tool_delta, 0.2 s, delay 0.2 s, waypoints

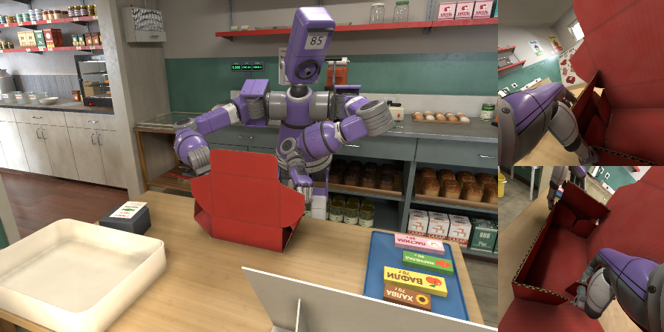R -96 536 948, -6 100 3, 72 7 -69, 0, tips 18 35 105, 20 50 104, 7 46 62, -10 43 55. L 140 490 926, -7 94 -34, -24 32 92, 64, tips 15 10 122, 16 -96 126, 7 -44 74, -10 -40 66. Base. Camera 580, -1 34 94, 100 3 0

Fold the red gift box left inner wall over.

R503497519502502499500t503521489i504484491m500499502r500499501 L509502494517499506502t503498500i499491498m499501500r500500500 B500500500
